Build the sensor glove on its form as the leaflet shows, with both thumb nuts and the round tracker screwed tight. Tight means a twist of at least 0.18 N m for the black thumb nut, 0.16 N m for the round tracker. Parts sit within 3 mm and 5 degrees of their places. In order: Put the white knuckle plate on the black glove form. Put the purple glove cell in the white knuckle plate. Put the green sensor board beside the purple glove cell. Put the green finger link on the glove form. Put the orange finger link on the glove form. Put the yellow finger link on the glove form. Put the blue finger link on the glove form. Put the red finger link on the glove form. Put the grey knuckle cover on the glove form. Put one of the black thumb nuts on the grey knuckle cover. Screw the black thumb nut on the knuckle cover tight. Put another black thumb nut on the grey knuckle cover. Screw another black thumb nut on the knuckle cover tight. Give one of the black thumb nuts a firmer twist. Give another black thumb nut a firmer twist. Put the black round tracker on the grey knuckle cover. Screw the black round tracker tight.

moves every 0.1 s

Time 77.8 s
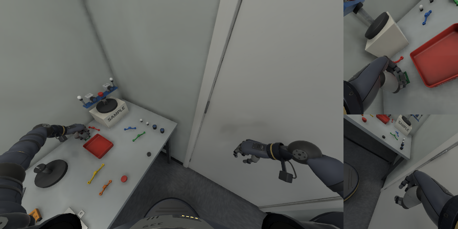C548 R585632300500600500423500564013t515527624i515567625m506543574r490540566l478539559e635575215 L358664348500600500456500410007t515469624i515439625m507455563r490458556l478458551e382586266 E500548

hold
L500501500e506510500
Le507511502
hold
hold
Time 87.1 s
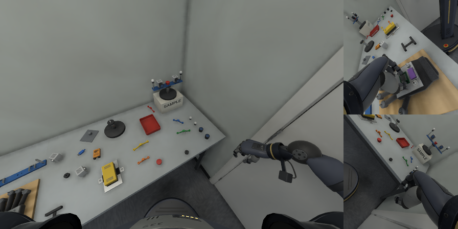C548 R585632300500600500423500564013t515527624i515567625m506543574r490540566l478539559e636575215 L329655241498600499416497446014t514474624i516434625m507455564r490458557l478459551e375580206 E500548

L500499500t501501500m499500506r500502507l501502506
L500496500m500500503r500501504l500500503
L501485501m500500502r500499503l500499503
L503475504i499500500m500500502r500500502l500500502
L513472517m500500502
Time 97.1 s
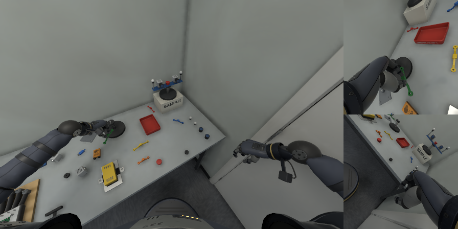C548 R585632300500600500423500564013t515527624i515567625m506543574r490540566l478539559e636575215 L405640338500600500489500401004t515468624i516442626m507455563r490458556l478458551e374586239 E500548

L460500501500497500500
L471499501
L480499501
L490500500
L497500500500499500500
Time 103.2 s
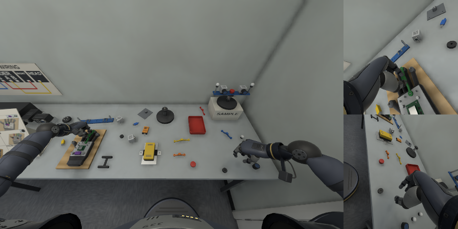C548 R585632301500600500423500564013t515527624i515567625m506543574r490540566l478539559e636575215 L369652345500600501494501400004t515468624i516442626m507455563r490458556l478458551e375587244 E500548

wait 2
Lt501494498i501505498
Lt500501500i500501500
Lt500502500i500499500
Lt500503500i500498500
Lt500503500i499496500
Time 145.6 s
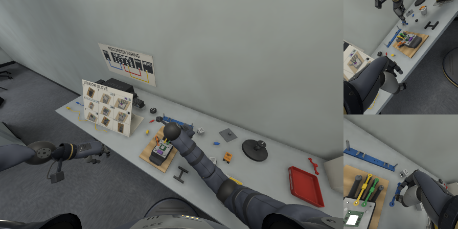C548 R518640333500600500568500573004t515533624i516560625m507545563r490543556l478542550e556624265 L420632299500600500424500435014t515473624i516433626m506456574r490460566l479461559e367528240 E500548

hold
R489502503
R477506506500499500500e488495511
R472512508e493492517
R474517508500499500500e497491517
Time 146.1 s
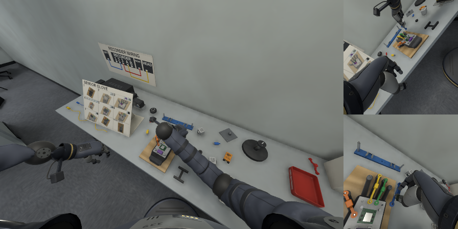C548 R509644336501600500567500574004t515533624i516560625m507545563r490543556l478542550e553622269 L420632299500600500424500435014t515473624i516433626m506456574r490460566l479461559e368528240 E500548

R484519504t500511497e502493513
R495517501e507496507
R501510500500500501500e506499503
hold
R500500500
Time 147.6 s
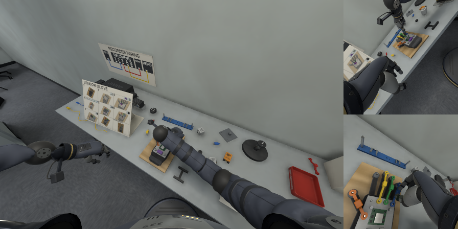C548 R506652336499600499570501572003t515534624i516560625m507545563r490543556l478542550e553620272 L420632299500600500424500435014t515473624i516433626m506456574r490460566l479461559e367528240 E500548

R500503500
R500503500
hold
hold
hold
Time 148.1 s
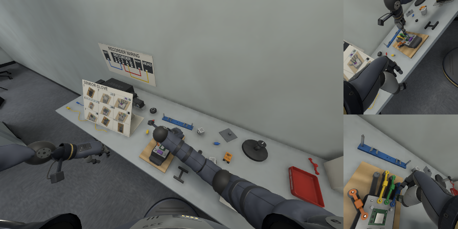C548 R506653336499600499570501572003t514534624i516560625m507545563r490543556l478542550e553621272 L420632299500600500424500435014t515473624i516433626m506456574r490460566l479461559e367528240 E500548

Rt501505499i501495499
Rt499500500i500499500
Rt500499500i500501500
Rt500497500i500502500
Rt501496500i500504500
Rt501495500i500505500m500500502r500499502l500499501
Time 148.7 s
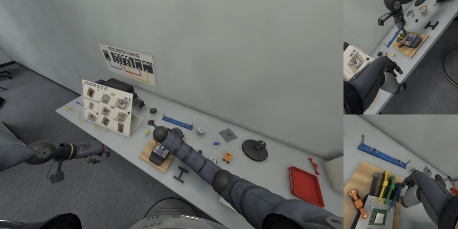C548 R506653336499600499570501572008t514530624i516563625m507545563r490543556l478542550e553621272 L420632299500600500424500435014t515473624i516433626m506456574r490460566l479461559e367528240 E500548

Rt500496500m500499505r500497503l501498505
Rt500497500i499503500m500499504r500499505l500499504
Rm500499507r500499503l500500504
Rr500500502l501499504
Rm499500505r500500502
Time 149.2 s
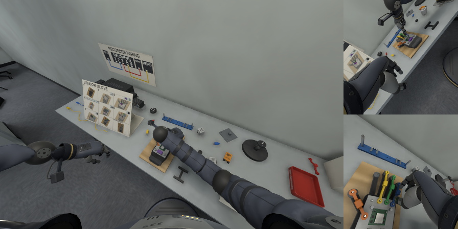C548 R506653336499600499570501572014t515526624i515568625m507543571r490541561l478540556e553621272 L420632299500600500424500435014t515473624i516433626m506456574r490460566l479461559e367528240 E500548

Rr500500502l501499503
R501499499m500501502r500500502
Rr500500502
R501492500r500500502l500500501
R502480500r500500502
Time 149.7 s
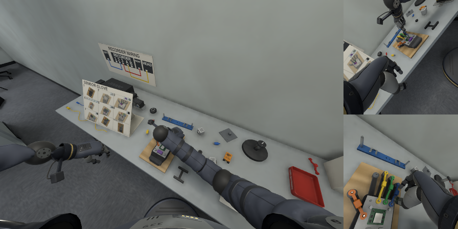C548 R506650336499600499570501572015t515526624i515568625m507544574r490541565l479539560e553620272 L420632299500600500424500435014t515473624i516433626m506456574r490460566l479461559e367528240 E500548

R512474494500499500500
R528477485499498499500e511510481
R543486478498497498500e512518463
R551494474498497498500e522517460
R554499474499498498500e535511466
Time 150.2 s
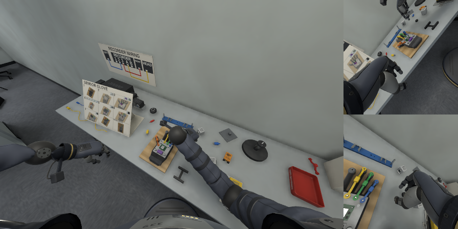C548 R526641326501600497566502575015t515526624i515568625m507544574r490541565l479539560e561626261 L420632299500600500424500435014t515473624i516433626m506456574r490460566l479461559e367528241 E500548

R554500476499497498500
R554500479498496497500e537503467
R554501481497496497500e523504459
R555501484498497497500e524501462
R556500486498497497500
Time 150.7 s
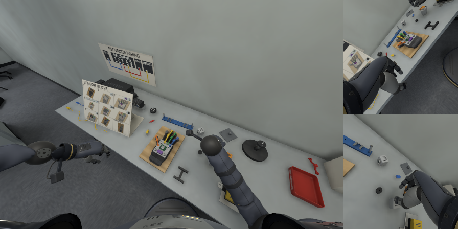C548 R557641316505600494561501579015t515526624i515568625m507544574r490541565l479539560e580628241 L420632299500600500424500435014t515473624i516433626m506456574r490460566l479461559e367528240 E500548

R557500489498496497500
R558500491498496497500
R557500491498496497500
R556500490499496497500e541476472
R556500490499496497500
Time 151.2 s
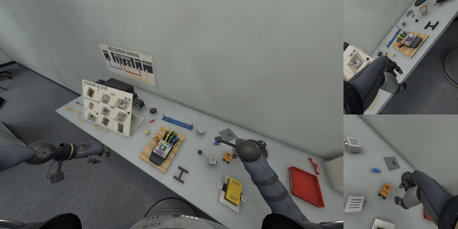C548 R589641310511599491555501584015t515526624i515568625m507544574r490541565l479539560e602619226 L420632299500600500424500435014t515473624i516433626m506456574r490460566l479461559e367528240 E500548

R557500491498496497500
R557500491498495496500
R557500491499495496500
R557500490499496497500
R557500490499496497500
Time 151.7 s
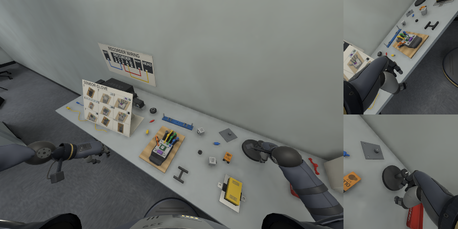C548 R621641305518598489547501588015t515526624i515568625m507544574r490541565l479539560e617604211 L420632299500600500424500435014t515473624i516433626m506456574r490460566l479461559e367528240 E500548

R557500490499496496500
R557500490499496496500
R556501491499496497500e512478489
R557501491498496497500
R557500493499496497500
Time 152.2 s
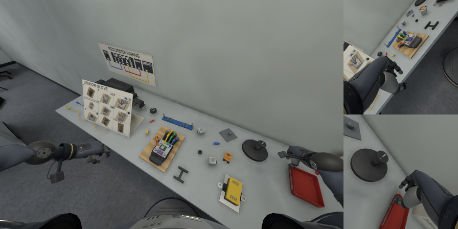C548 R653641301524596488540501592015t515526624i515568625m507544574r490541565l479539560e624591204 L420632299500600500424500435014t515473624i516433626m506456574r490460566l479461559e367528240 E500548

R557500496499496497500
R557500499499497496500
R557500502499497496500
R557501504499496497500
R557501507500496498500
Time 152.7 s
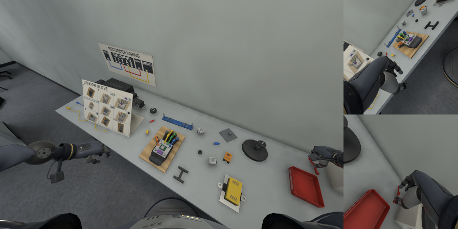C548 R685642301530595488533501594015t515526624i515568625m507544574r490541565l479539560e631582211 L420632299500600500424500435014t515473624i516433626m506456574r490460566l479461559e367528240 E500548

R554507508500497498500
R549515507500498497500
R538523504500498497500
R522529502500498498500
R509529502
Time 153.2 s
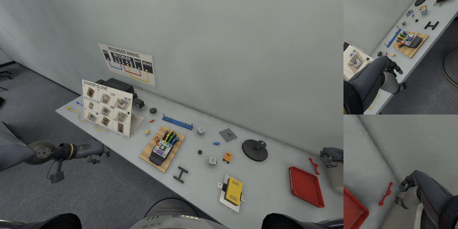C548 R706652304533594489529500596015t515526624i515568625m507544574r490541565l479539560e635581228 L420632299500600500424500435014t515473624i516433626m506456574r490460566l479461559e367528240 E500548

R501524501
R498515501
hold
R499502500
hold
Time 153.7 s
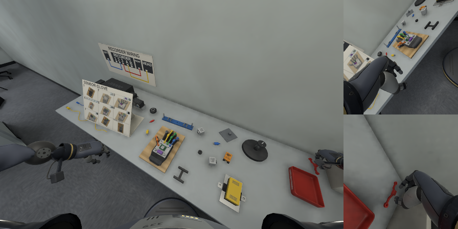C548 R706658304534594490529500596015t515526624i515568625m507544574r490541565l479539560e633585232 L420632299500600500424500435014t515473624i516433626m506456574r490460566l479461559e367528240 E500548

hold
hold
R499504499
R499507499499500499500
R499508499
R500507500
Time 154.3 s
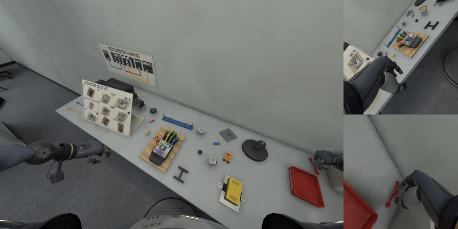C548 R706660304535593489529501596015t515526624i515568625m507544574r490541565l479539560e633587232 L420632299500600500424500435014t515473624i516433626m506456574r490460566l479461559e367528240 E500548

hold
hold
hold
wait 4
Rt500505500i500494500
hold
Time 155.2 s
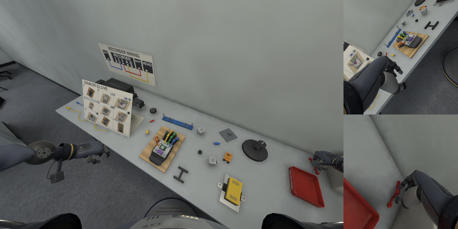C548 R706661304535593489529501596011t515528624i515565626m507544574r490541565l479539560e632587233 L420632299500600500424500435014t515473624i516433626m506456574r490460566l479461559e367528240 E500548

Ri501494500
Rt500504500i501494500
Rt500504500i501494500
Rt500504500i500496500
R500500499t500503499i500496498
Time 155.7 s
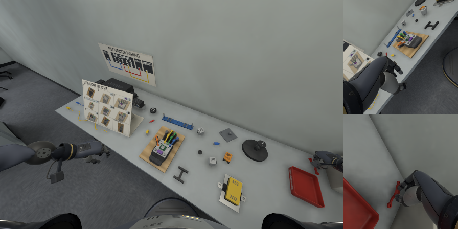C548 R706661304535593489529501596005t515532625i515560626m507544574r490541565l479539560e632587233 L420632299500600500424500435014t515473624i516433626m506456574r490460566l479461559e367528240 E500548

Rt501507498i501492497m500500498r500500498l500500498
Rt501511496i502488495m500500497r500500497l501500497
Ri502489496m500500497
Rt501512496i502488496m500500497r500500497l501501497
Ri502489497m500500497r500500497
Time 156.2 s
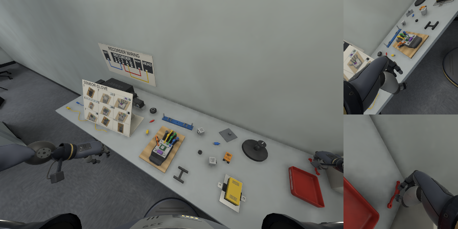C548 R706661304535593489529501596004t515532624i516558625m507544570r490541561l479540556e632587233 L420632299500600500424500435014t515473624i516433626m506456574r490460566l479461559e367528240 E500548

Rm500500497l500500498
Rm500500497r500500497l500500498
hold
R500492500m500500497r500501497l500501498
R500478500
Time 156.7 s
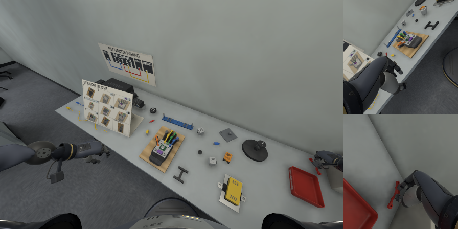C548 R706659304535593489529501596004t515533624i516559626m507544566r490541558l479540553e633586232 L420632299500600500424500435014t515473624i516433626m506456574r490460566l479461559e367528240 E500548

R494466498m500500497l500501498
R482461496t502511497m500500497r499501499e505481468
R469464494e499490463
R456475490e491501459
R446488487500501501500
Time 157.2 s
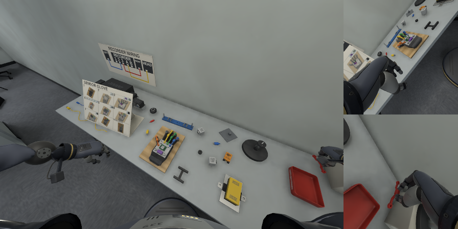C548 R690642300535593489529500596004t515533624i516559626m507544563r490542556l478541551e634580215 L420632299500600500424500435014t515473624i516433626m506456574r490460566l479461559e367528240 E500548

R443495486
R442499486500501500500
R441501487
R441501488
R440501492499501501500e482514484
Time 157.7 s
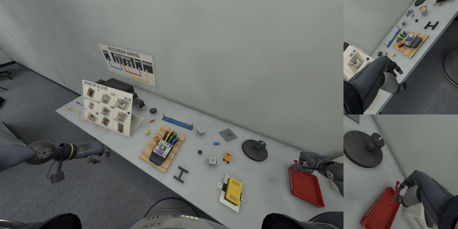C548 R658641293535593489530500595004t515533624i516559626m507544563r490542556l478541551e622589197 L420632299500600500424500435014t515473624i516433626m506456574r490460566l479461559e367528240 E500548

R439502498e485515492
R440502505e487518501
R441501512500501501500e490520511
R442500517e494522521
R443500520e494524528
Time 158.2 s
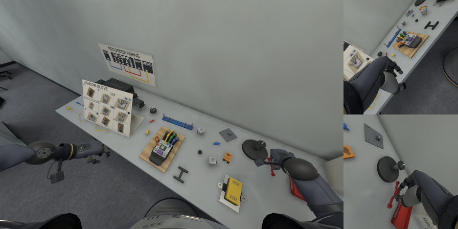C548 R625641298534593489532500595004t515533624i516559626m507544563r490542556l478541551e615599200 L420632299500600500424500435014t515473624i516433626m506456574r490460566l479461559e367528240 E500548

R443500521499501500500e492527534
R443500521
R444500521
R444500521500501501500
R444501521
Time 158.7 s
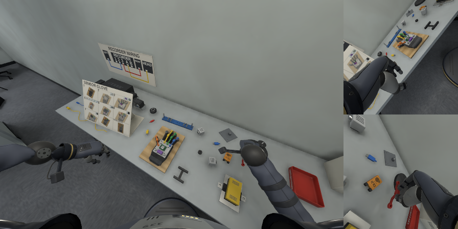C548 R593641309534593487534500594004t515533624i516559626m507544563r490542556l478541551e606615221 L420632299500600500424500435014t515473624i516433626m506456574r490460566l479461559e367528240 E500548

R443501521
R443500520
R444500520
R444500521500501501500
R444500521e458508537
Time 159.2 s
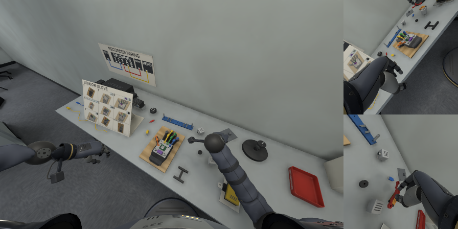C548 R562641321534593487535501594004t515533624i516559626m507544563r490542556l478541551e584627242 L420632299500600500424500435014t515473624i516433626m506456574r490460566l479461559e367528240 E500548

R444500520e458504535
R444500520e456501532
R444500521500501500500e455497530
R444500521
R443500520e462489531
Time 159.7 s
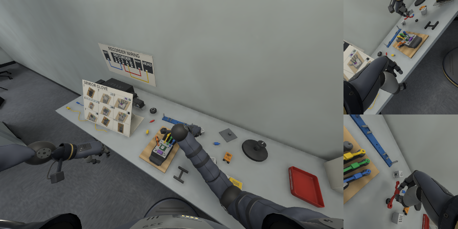C548 R530641332534593486536501593004t515533624i516559626m507544563r490542556l478541551e559626260 L420632299500600500424500435014t515473624i516433626m506456574r490460566l479461559e367528240 E500548

R443500520e474482540
R444500521e478475546
R446500520e476471544
R447502519500501501500e471469537
R452505517e469469530
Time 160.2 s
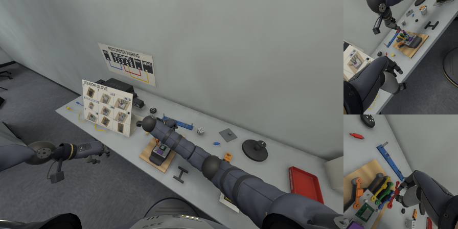C548 R499642343535593486537500593004t515533624i516559626m507544563r490542556l478541551e543612282 L420632299500600500424500435014t515473624i516433626m506456574r490460566l479461559e367528240 E500548

R461510514e474473521
R473515510e482480513
R487517505500500502500e492489508
R497515501e500497504
Re502500502
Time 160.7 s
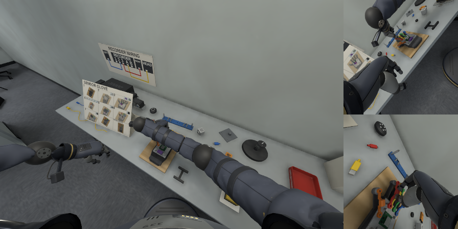C548 R490649346534593486537501593004t515533624i516559626m507544563r490542556l478541551e535603290 L420632299500600500424500435014t515473624i516433626m506456574r490460566l479461559e367528240 E500548

hold
R500500500
hold
R501501500501500499500
R502501501504501498500
R501502501505501498500e500498503
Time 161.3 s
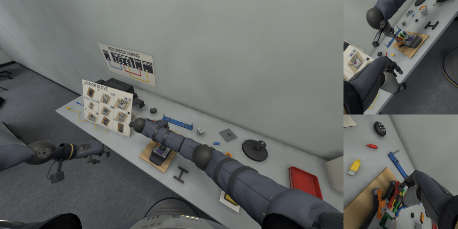C548 R490650347535593488537498593004t515533624i516559626m507544563r490542556l478541551e535603290 L420632299500600500424500435014t515473624i516433626m506456574r490460566l479461559e367528240 E500548

R501502500503501499500
R501502500e501496504
R500503500e501496504
R500503501e500496504
R500503500e501497504
